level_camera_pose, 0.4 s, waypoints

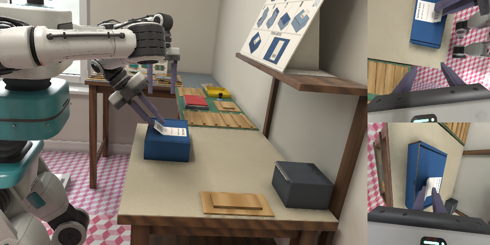R -56 333 960, 70 72 2, 72 -70 2, 20. L -62 274 1178, 6 98 -16, -93 0 -36, 80. Base. Camera 424, 3 32 95, 100 -9 0
R486583490570572502572430502020 L485569544506598484407500464080 B500500500

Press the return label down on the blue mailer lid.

R477580490
